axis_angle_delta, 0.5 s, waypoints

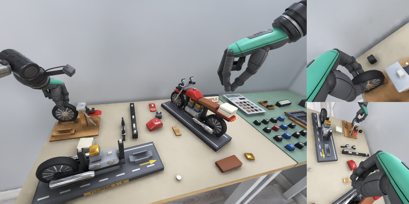R 468 -301 286, 0 0 -100, 58 82 0, 0, tips 16 43 124, 24 53 126, 6 50 125, -10 42 60, -21 40 55. L 727 196 100, 0 -1 -100, -100 -1 0, 15, tips 15 -32 124, 24 -61 125, 7 -61 125, -9 -40 60, -21 -40 54. Base. Camera 219 -24 423, 80 -24 -54, -24 -97 7

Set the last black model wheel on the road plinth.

right position: 0.0 0.0 0.0; thumb: 0.0 0.2 0.0; index: 0.0 -0.1 0.0; middle: 0.0 -0.1 0.0; ring: 0.0 0.0 0.0; little: 0.0 0.0 0.0
left position: 0.0 0.0 2.4; rotation: -0.12 -0.91 -0.40 0.1; gripper: 0.0; thumb: 0.2 -2.0 -0.7; index: -0.1 1.0 -0.4; middle: -0.1 1.0 -0.4; ring: 0.0 -0.1 -0.3; little: 0.0 -0.1 -0.3
base: 0.0 0.0 0.0
